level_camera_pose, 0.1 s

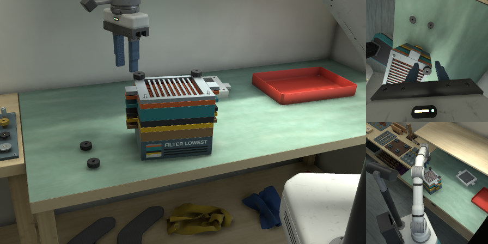R -123 299 900, 0 100 0, -69 0 73, 42. Camera 1302, 1 45 90, 100 -3 0
R469575475500600500431500573042

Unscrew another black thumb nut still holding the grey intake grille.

R474574479500600500443500582042
